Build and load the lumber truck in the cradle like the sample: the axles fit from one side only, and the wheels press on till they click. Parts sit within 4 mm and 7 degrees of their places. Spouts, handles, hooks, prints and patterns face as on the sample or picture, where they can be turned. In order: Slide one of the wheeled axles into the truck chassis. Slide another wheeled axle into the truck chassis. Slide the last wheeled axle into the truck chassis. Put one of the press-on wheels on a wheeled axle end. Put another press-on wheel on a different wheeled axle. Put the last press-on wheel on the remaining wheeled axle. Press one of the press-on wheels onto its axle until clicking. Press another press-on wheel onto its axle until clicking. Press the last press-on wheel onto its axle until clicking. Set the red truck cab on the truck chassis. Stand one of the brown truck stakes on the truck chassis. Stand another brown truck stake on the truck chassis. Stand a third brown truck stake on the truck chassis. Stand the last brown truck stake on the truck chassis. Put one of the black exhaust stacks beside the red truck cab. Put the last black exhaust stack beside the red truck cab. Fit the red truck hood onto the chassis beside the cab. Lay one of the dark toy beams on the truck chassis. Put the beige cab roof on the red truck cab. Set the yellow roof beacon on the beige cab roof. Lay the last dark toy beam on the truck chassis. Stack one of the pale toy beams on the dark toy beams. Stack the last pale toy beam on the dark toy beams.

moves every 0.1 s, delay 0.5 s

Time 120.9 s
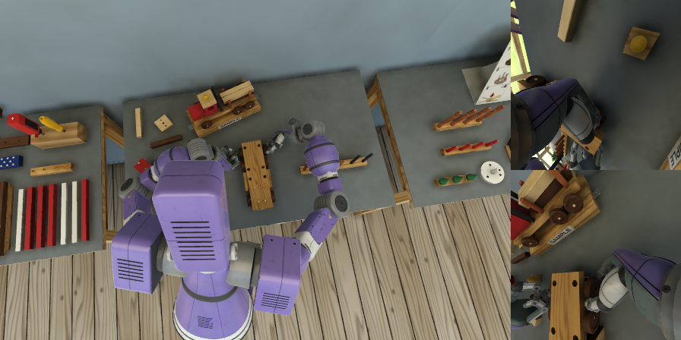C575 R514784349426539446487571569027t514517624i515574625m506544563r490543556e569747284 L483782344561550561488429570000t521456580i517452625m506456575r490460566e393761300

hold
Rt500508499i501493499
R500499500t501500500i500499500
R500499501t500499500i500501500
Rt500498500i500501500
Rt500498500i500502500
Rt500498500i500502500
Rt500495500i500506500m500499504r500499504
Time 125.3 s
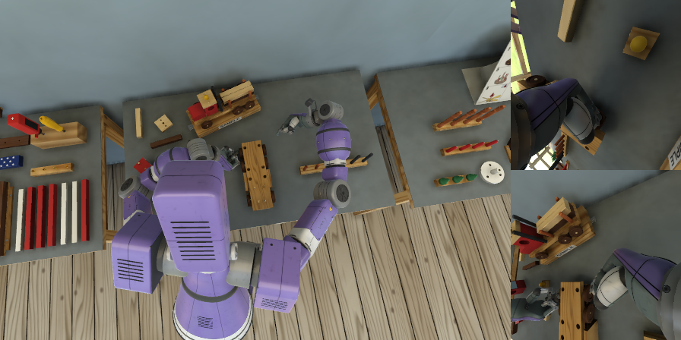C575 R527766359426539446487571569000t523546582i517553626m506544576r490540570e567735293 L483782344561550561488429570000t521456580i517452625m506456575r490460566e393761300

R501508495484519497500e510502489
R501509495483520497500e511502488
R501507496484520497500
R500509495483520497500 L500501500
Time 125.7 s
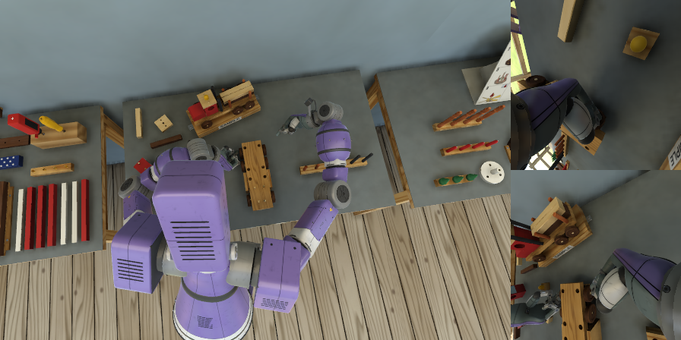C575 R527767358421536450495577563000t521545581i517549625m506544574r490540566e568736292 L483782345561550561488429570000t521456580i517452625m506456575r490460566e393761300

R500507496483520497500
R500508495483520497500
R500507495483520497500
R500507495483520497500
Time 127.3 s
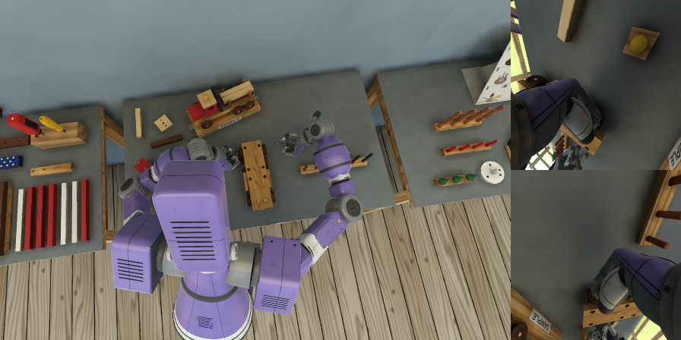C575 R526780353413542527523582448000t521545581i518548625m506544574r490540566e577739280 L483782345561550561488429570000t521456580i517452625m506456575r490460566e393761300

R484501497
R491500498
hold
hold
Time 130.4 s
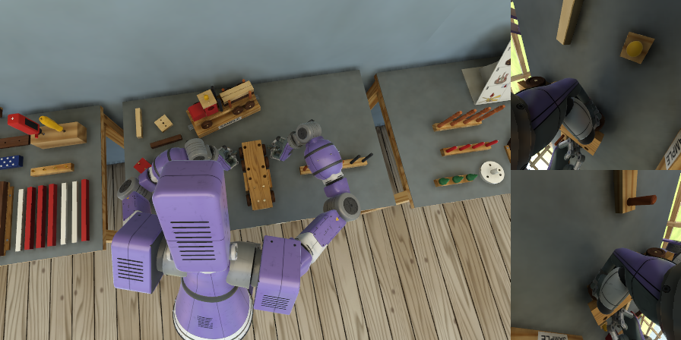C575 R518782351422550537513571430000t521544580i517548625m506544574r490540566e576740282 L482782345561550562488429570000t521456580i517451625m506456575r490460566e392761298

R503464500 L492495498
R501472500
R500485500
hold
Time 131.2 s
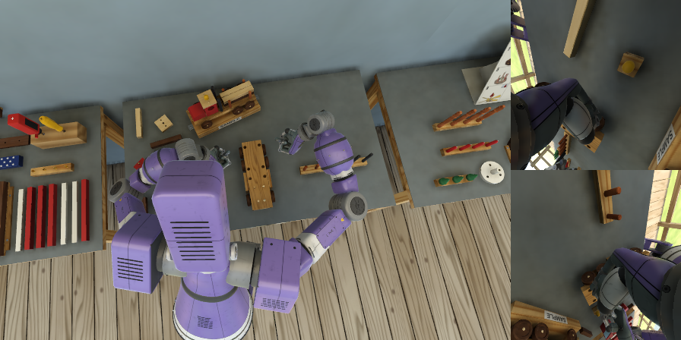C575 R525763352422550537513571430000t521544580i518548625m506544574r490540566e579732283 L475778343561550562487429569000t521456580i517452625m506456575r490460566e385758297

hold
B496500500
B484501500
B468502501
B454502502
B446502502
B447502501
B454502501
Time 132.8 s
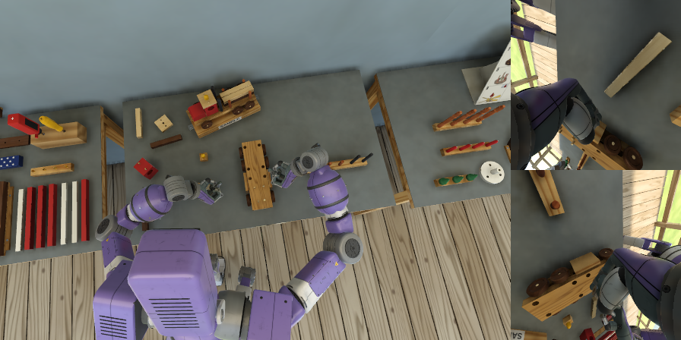C575 R517763321421550536513571431000t521544580i518548625m506544574r490540566e572732252 L467777311561550562487429569000t521456580i517452625m506456575r490460566e379758265

R500500501
hold
hold
hold
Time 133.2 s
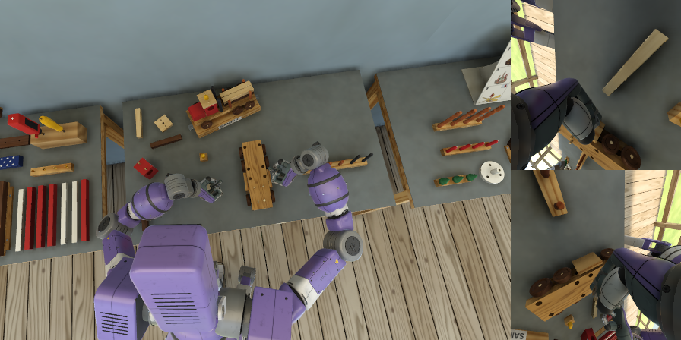C575 R518763322421550536513571430000t521544580i518548625m506544574r490540566e572732252 L468778312561550562487429569000t521456580i517452625m506456575r490460566e379758265

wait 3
R505508507 L506503509
R511516516 L512506518
R516524524 L519508527
R517528526500501500500 L523509530
R510530521 L526507525500501500500
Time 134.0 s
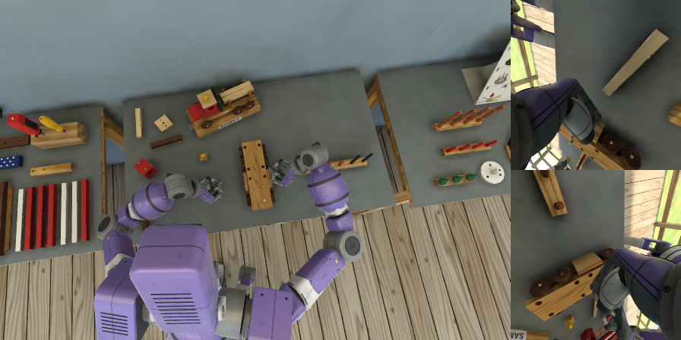C575 R518763322421550536513571430000t521544580i518548625m506544574r490540566e572732252 L468778312561550562487429569000t521456580i517452625m506456575r490460566e379758265

R500529514 L525504517
R492523507 L522501509
R490516501 L517500505
R493507499 L509500502
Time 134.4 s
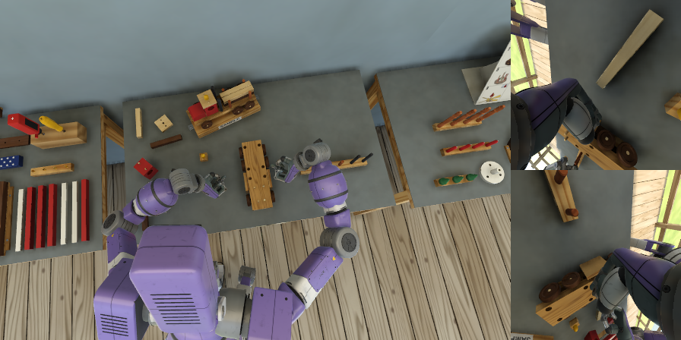C575 R523772330421550536513570430000t521544580i518548625m506544574r490540566e567734257 L475781322561550562487429570000t521456580i517452625m506456575r490460566e388759271

hold
hold
hold
hold
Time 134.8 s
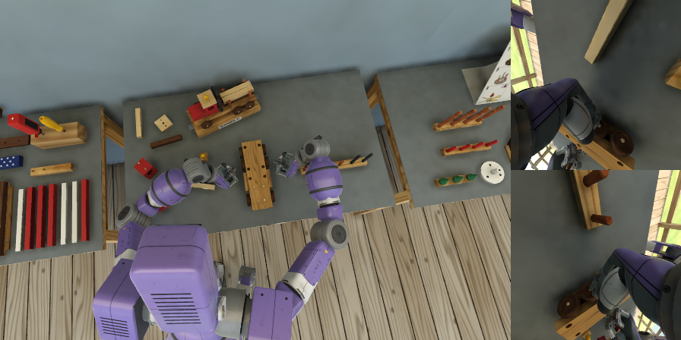C575 R522781334421550536513570430000t521544580i518548625m506544574r490540566e562737260 L483782327561550561488429570000t521456580i517452625m506456575r490460566e397759275

hold
hold
R495501499500501500500 L505500501500500501500
R491501499 L509500503
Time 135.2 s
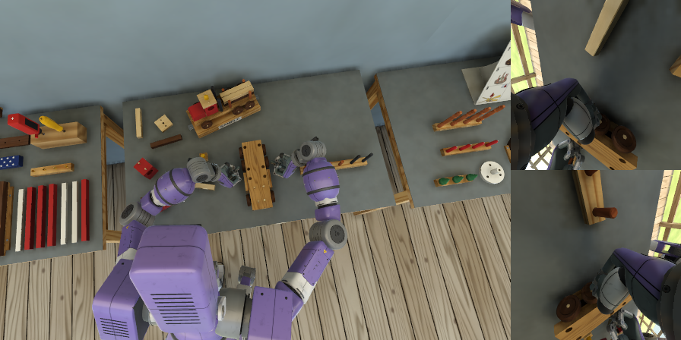C575 R521782334422550537513570430000t521544580i518548625m506544574r490540566e562737260 L485782327561550561488429570000t521456580i517452625m506456575r490460566e397759275

R489501499 L511500503
R489499499 L511499502
R486499498501500501500i499502501 L513499502
R482499499 L516498503i499495502
R483500499 Li499492503
Ri498507503 L514497501i498491504
Ri498509504 Li498490504r500500501
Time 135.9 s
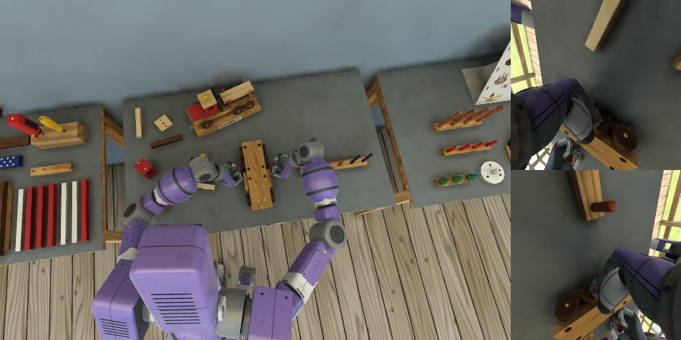C575 R519782333423551538512570430000t521544580i518544623m506544574r490540566e562738259 L487782328560551561489429570000t521456580i518456623m506456575r490460566e400758277

R485500502 L513497501i498489504
R490500502i497514506 L507497501i497487505
R496500503i497516506 L501497499i497486505
R502501503i496517506 L496498498i497486505
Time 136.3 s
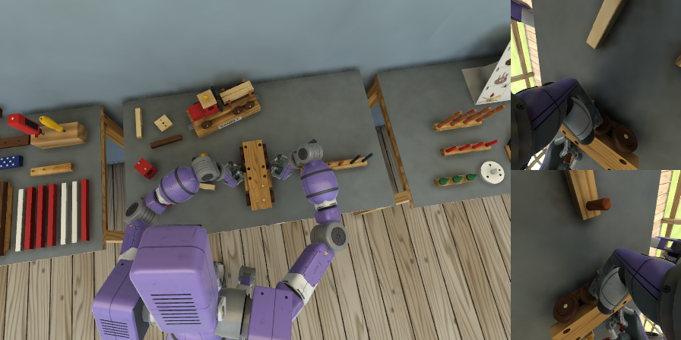C575 R518782332424551540511571430000t521544580i519537620m506544574r490540566e563739258 L488783329559552562488429570000t521457581i519461621m506456575r490460566e401758277

R506501502i497514504 L492499497i497485504
R506501501i497512503 L493501498i497488503
Ri500499500 L496500500i499500500
Li501505499
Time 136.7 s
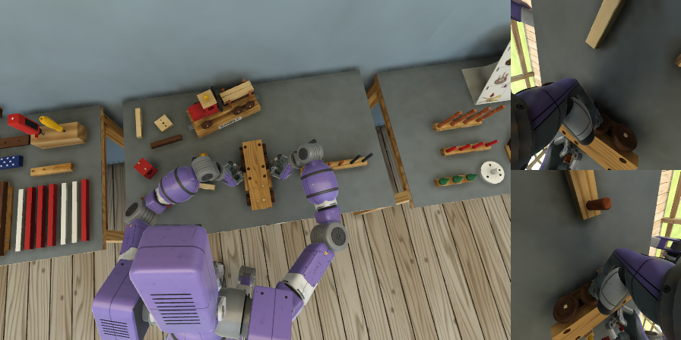C575 R519782333423550539510571430000t521543580i518541622m506544574r490540566e563738259 L487782329560551562488429570000t521457580i518458622m506456575r490460566e400758277

Ri501495499 Li501507498
Ri501494498
L499499500
L492495499i500501500
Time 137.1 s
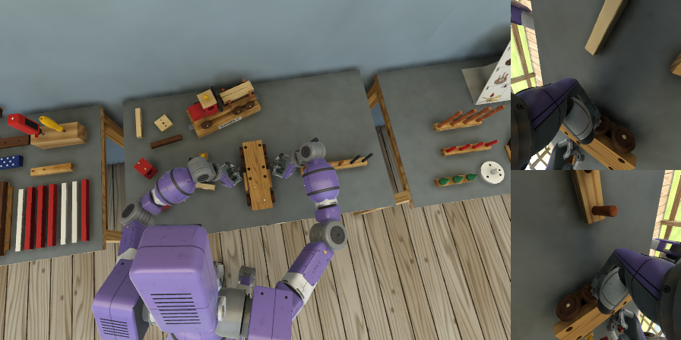C575 R521782334422550538511571430000t521544580i516557627m506544574r490540566e562738259 L485782328561550561488429570000t521456580i516445627m506456575r490460566e398758276

Ri500498500 L485490497
R500500500i500498500 L483484497
Ri500499500 L486480498
L492480499
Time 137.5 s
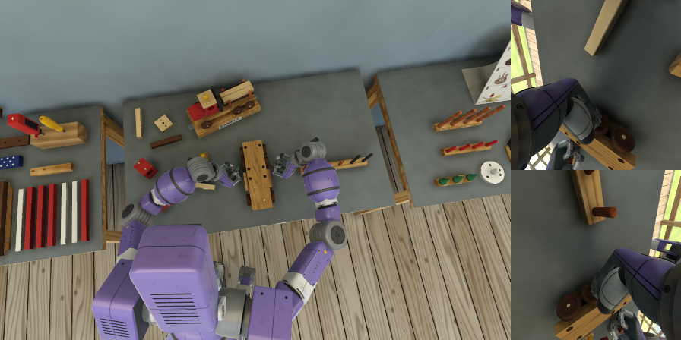C575 R521782334422550538511571430000t521544580i517549625m506544574r490540566e562738259 L485782328561550561488429570000t521456580i517451625m506456575r490460566e398758276

Ri500501500 L497485500
L500492500
hold
hold
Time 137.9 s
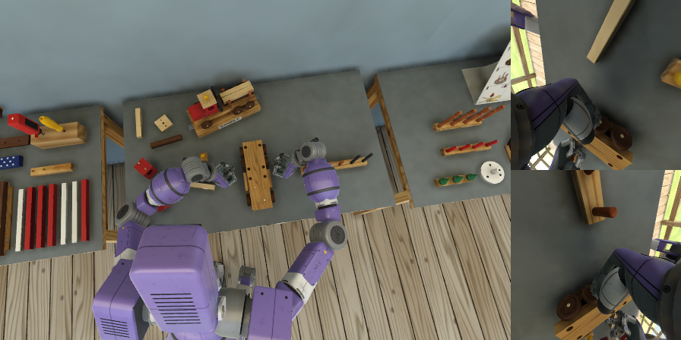C575 R521782334422550538511571431000t521544580i517547624m506544574r490540566e562738259 L479777327561550561488429570000t521456580i517453624m506456575r490460567e392756276

L500500500
hold
hold
hold
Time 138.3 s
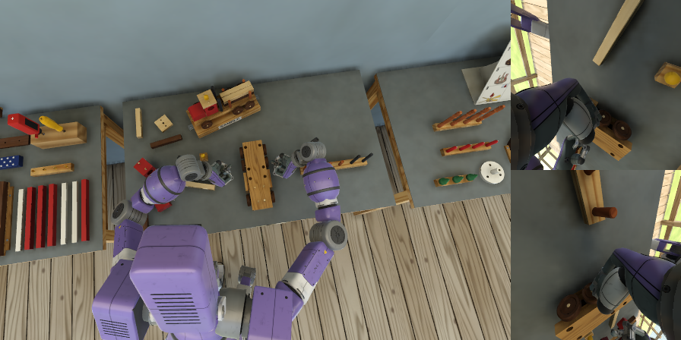C575 R521782334422550538511571430000t521544580i518546624m506544574r490540566e562738259 L478771327561550561488429570000t521456580i517453624m506456575r490460567e392754277

L501499499
L505494497500501499500
L513486492500502497500e501490508
L521478484500502496500e498479514
L525473475498503496500e496469518
L525472467496504496500e496463519
L521475462493503497500e494458518
L514482459491502498500e493458515
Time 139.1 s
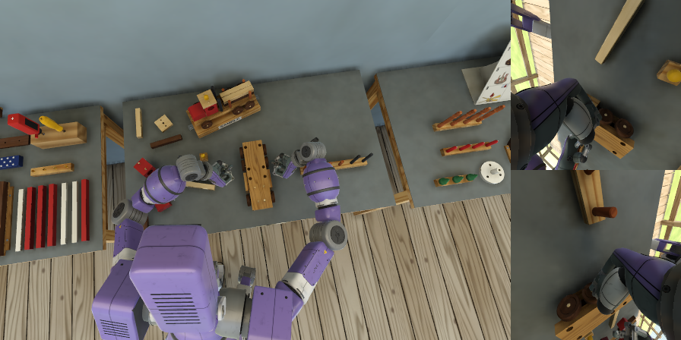C575 R521782334422550538511571430000t521544580i518546624m506544574r490540566e562738259 L480769325563549561488429570000t521456580i517453624m506456575r490460567e392753278

L507488459489501500500e492457512
L500492462488499502500e492459509
L496495468488497503500e493464505
L495499476490497502500e494473502
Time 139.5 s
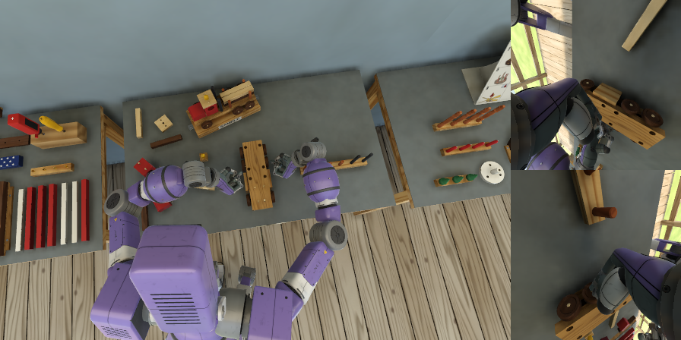C575 R521782334422550538511571430000t521544580i518546624m506544574r490540566e562738259 L491758312567549556487433573000t521456580i517453624m506456575r490460567e391738286

L496500485493498501500e497481501
Le498493500
hold
L500500500
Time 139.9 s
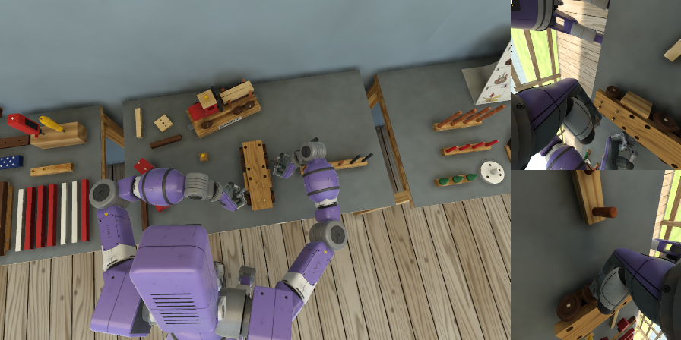C575 R521782334422550538511571431000t521544580i518546624m506544574r490540566e562738259 L491754295565559549486447583000t521456580i517453624m506456575r490460567e388722290

hold
hold
L497510499500500501500
L493524498
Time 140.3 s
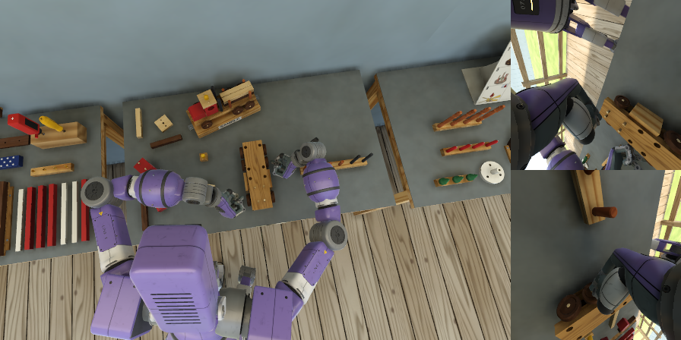C575 R521782334422550538511571431000t521544580i518546624m506544574r490540566e562738259 L491754293564561547485450585000t521456580i517453624m506456575r490460567e386717290

L488539498
L485548498
L490548499
L498544500e498520494
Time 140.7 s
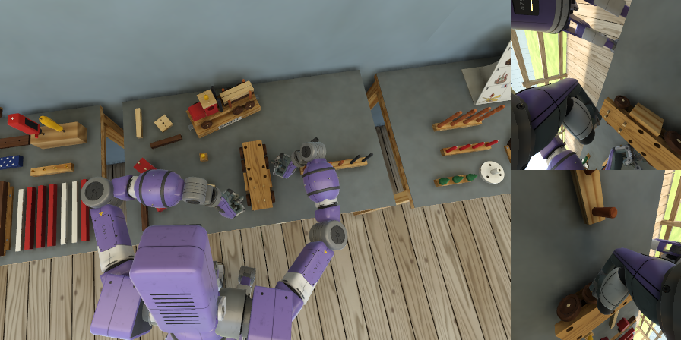C575 R521782334422550538511571431000t521544580i518546624m506544574r490540566e562738259 L490756293564561547485450585000t521456580i517453624m506456575r490460567e386718290

L509531501e510513501
L516513502
L514503502
hold
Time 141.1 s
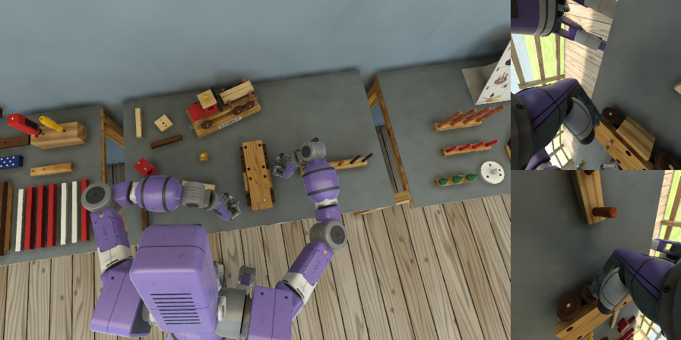C575 R521782334422550538511571431000t521544580i518546624m506544574r490540566e562738259 L485776292564562547486450586000t521456580i517453624m506456575r490460567e381727285

hold
L500499500
hold
hold
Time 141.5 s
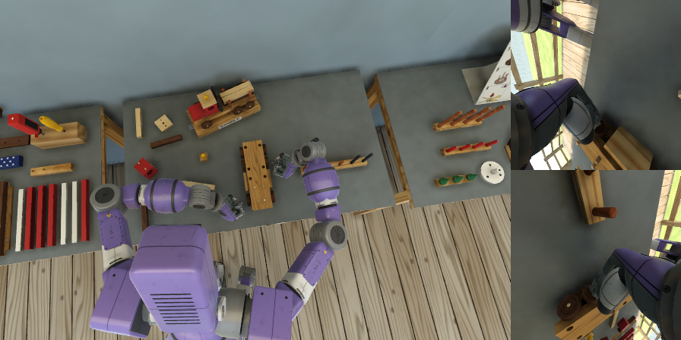C575 R521782334422550538511571430000t521544580i518546624m506544574r490540566e562738259 L490782293563562547486450585000t521456580i517453624m506456575r490460567e386731286

hold
R510494501
R520489499
R523490485
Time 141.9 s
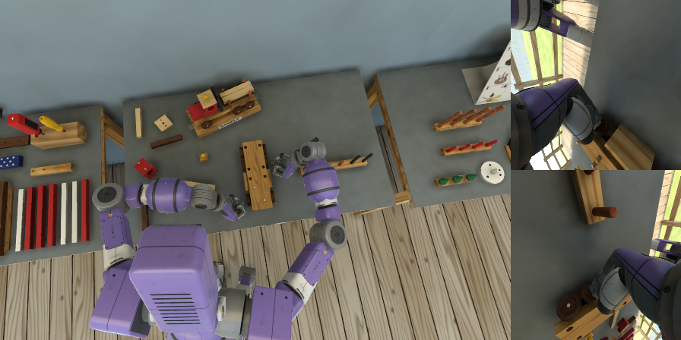C575 R521782334422550538511571430000t521544580i518546624m506544574r490540566e562738259 L490782293563562547486450585000t521456580i517453624m506456575r490460567e387731287

R518497468e529500470
R514502456
R511505451
R509505451
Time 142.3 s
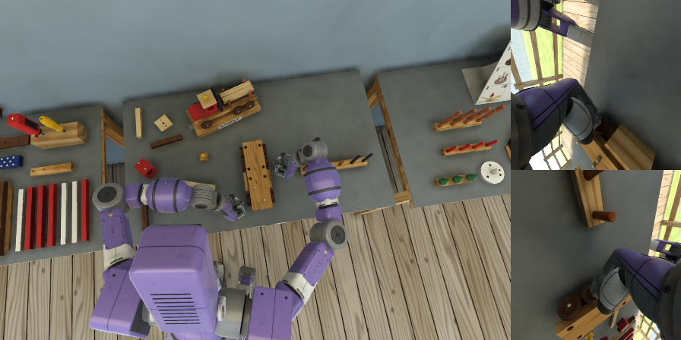C575 R525780334422550538511571431000t521544580i518546624m506544574r490540566e563736259 L490782293563562547486450585000t521456580i517453624m506456575r490460567e387731287

R508506453499499500500
R499505459
R490504467
R484502480
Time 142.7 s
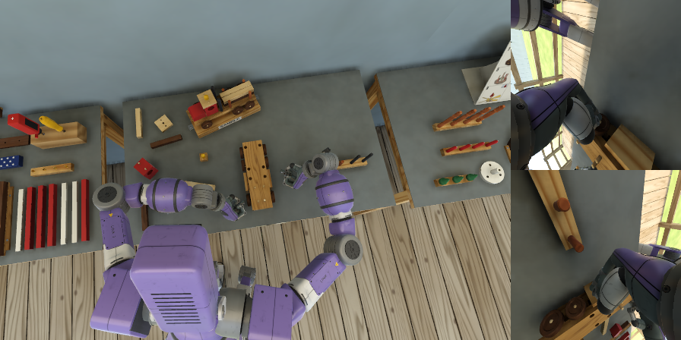C575 R531780318422550539511571431000t521544580i518546624m506544574r490540566e576737244 L490782293563562547486450586000t521456580i517453624m506456575r490460567e387731287

R483500491
R489500498
hold
hold
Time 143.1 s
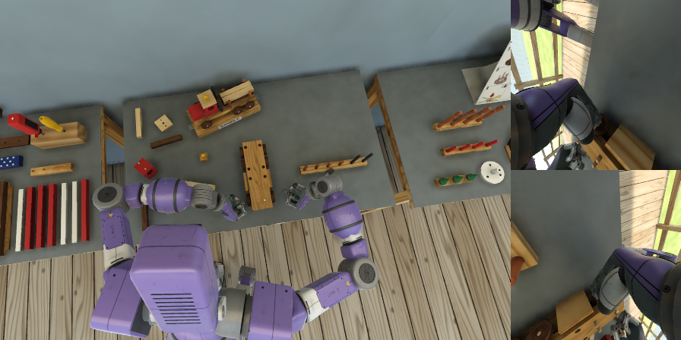C575 R531782301422550538512571430000t521544580i518546624m506544574r490540566e584735229 L490782293563562547486450585000t521456580i517453624m506456575r490460567e387731287

hold
hold
hold
hold
